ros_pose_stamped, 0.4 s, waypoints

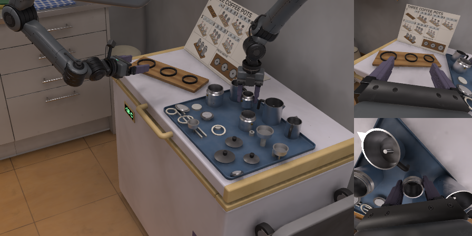R 235 -425 59, 0 0 -100, 11 -99 0, 51. L 264 21 119, 84 -49 -23, -51 -86 0, 94. Base. Camera -1231 -519 951, 80 20 -57, 26 -97 3
right_pose: {position: {x: 0.2352, y: -0.4250, z: 0.0591}, orientation: {x: 0.998, y: 0.057, z: 0.001, w: 0.002}}
right_gripper: {position: 0.0514}
left_pose: {position: {x: 0.2637, y: 0.0213, z: 0.1194}, orientation: {x: 0.755, y: -0.205, z: 0.600, w: 0.165}}
left_gripper: {position: 0.0940}
base: {forward: 0.0000, left: 0.0000, turn_left: 0.000}

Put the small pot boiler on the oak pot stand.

right_pose: {position: {x: 0.2443, y: -0.4087, z: 0.1420}, orientation: {x: 0.999, y: -0.033, z: 0.000, w: 0.000}}
right_gripper: {position: 0.0400}
left_pose: {position: {x: 0.2639, y: 0.0207, z: 0.1194}, orientation: {x: 0.756, y: -0.205, z: 0.599, w: 0.164}}
base: {forward: 0.0000, left: -0.0001, turn_left: 0.000}
